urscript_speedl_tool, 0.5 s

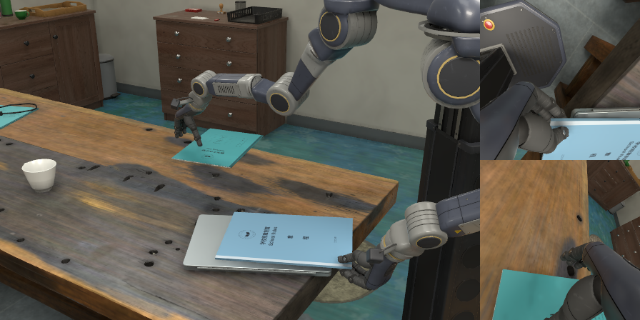R -180 649 1669, 8 99 6, -67 2 74, 96, tips 15 -12 123, 21 106 124, 4 106 126, -13 107 122, -28 104 102. L 211 665 965, -60 26 76, -16 -96 21, 0, tips 13 -41 124, 20 -54 125, 3 -54 126, -13 -55 122, -28 -51 109. Camera 698, -1 40 92, 100 1 0

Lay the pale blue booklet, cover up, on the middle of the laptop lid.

speedl(in_tool([0.000, 0.000, 0.000, 0.00, 0.00, 0.00]), a=5) # right
rq_move(0) # right
set_thumb([0.000, 0.000, 0.000]) # right
set_index([0.000, 0.000, 0.000]) # right
set_middle([0.000, 0.000, 0.000]) # right
set_ring([0.000, 0.000, 0.000]) # right
set_little([0.000, 0.000, 0.000]) # right
speedl(in_tool([0.002, -0.012, 0.004, 0.11, 0.01, 0.00]), a=5) # left
rq_move(255) # left
set_thumb([0.002, 0.003, 0.001]) # left
set_index([0.000, 0.000, 0.000]) # left
set_middle([0.000, 0.000, 0.000]) # left
set_ring([0.000, 0.002, -0.002]) # left
set_little([0.000, 0.000, 0.000]) # left
